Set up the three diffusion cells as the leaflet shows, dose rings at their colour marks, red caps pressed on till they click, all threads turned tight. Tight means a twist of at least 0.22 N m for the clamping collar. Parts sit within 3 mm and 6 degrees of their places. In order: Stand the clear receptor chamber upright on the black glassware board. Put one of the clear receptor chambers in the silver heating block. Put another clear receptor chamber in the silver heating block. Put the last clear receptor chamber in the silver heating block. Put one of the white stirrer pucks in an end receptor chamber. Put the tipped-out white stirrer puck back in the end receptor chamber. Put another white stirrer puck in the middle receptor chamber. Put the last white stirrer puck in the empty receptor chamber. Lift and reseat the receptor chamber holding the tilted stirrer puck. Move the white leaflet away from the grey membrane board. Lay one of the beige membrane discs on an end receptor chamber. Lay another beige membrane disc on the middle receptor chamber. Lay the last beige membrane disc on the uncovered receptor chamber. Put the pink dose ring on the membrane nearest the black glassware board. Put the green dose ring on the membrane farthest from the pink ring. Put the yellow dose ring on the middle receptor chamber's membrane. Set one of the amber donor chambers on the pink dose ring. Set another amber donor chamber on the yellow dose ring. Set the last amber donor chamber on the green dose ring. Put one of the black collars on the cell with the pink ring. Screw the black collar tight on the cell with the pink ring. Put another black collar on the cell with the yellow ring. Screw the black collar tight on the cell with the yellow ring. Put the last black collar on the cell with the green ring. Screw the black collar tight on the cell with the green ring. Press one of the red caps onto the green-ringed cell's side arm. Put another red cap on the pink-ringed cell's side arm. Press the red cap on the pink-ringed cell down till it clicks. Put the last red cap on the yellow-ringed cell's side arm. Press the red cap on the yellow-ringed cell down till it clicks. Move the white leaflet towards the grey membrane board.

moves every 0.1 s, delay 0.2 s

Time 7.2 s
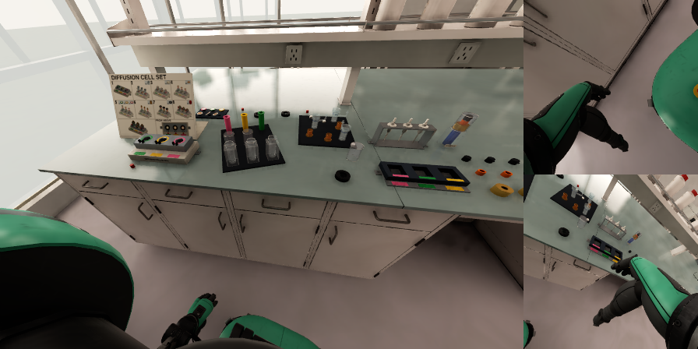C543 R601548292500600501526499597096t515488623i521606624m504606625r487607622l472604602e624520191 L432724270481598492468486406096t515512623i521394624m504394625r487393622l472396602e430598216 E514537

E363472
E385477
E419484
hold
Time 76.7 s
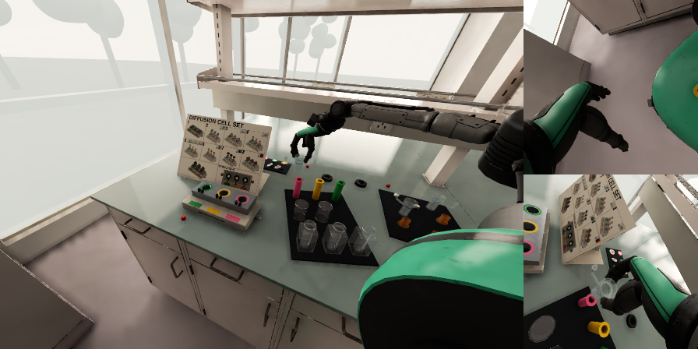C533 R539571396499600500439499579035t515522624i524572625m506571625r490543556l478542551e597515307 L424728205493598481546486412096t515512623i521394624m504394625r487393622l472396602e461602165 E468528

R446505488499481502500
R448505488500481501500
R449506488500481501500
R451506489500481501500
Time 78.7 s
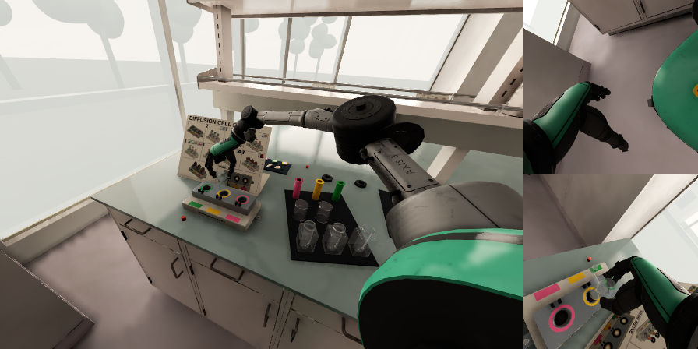C533 R472582381498600496401497486035t516522624i524572625m506571625r490543556l478542551e550521326 L424728205493598481546486412096t515512623i521394624m504394625r487393622l472396602e461602165 E468528

R506492491500503500500
R514484481500507500500e539485494
R525480469500509500500e555480488
R534483460500509500500e561481482
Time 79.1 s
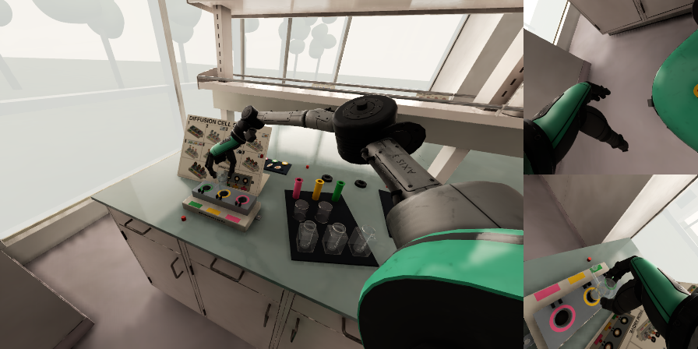C533 R473582379498600496401497487035t515521624i524572625m506571625r490543556l478542551e552520326 L424728204493598481546486412096t515512623i521394624m504394625r487393622l472396602e461602165 E468528

R539486457499509501500e562484476
R542489459499509501500e561493472
R546492465499510500500e560505469
R550494471499511499500e559520467
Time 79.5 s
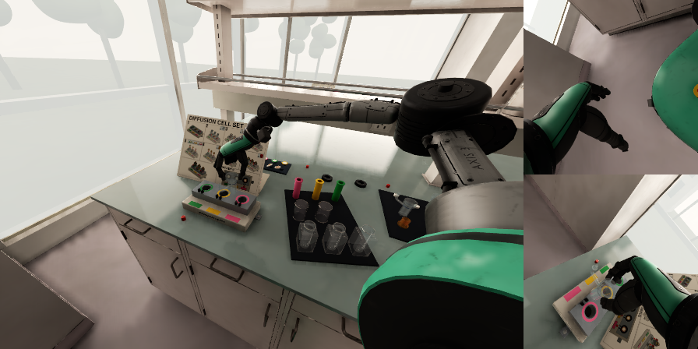C533 R485574365497600497400497501035t515521624i524572625m506571625r490543556l478542551e576512319 L424728205493598481546486412096t515512623i521394624m504394625r487393622l472396602e461602165 E468528

R555496484499512499500e555537467
R555497496499513499500e545551470
R543498502498513499500
R528500503498511499500
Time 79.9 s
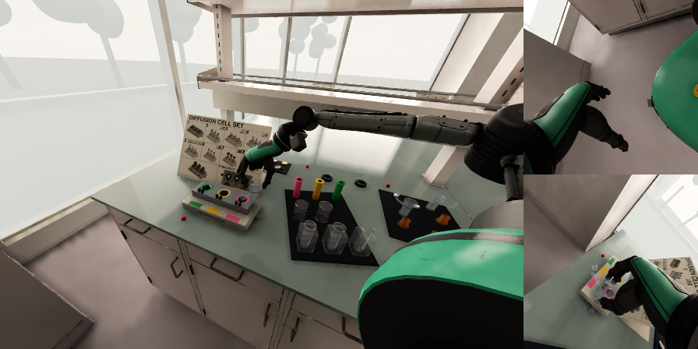C533 R506571353495600498401496517035t515521624i524572625m506571625r490543556l478542551e601520305 L424728205493598481546486412096t515512623i521394624m504394625r487393622l472396602e461602165 E468528

R514500503499507498500
hold
hold
hold
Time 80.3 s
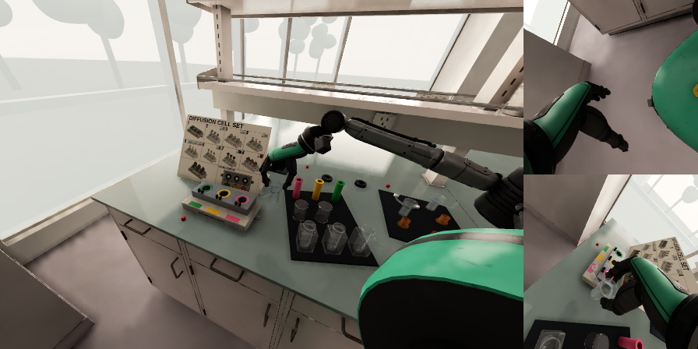C533 R519571354495600498405496532035t515521624i524572625m506571625r490543556l478542551e609537298 L424728205493598481546486412096t515512623i521394624m504394625r487393622l472396602e461602165 E468528

hold
hold
B500500505
B500500519
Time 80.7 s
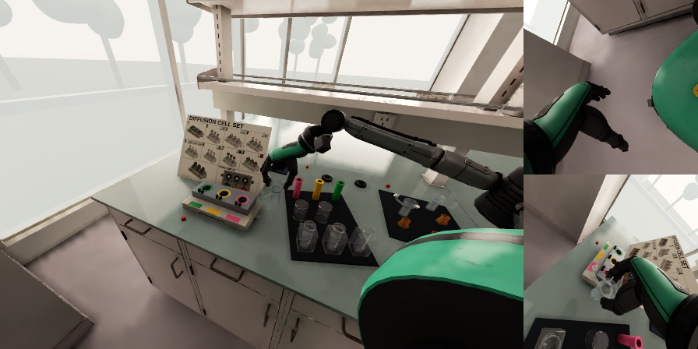C533 R519571354496600497405497532035t515521624i524572625m506571625r490543556l478542551e609537298 L424728205493598481546486412096t515512623i521394624m504394625r487393622l472396602e461602165 E468528

B500499534
R500500500 B500499539
B500500531
B501500516
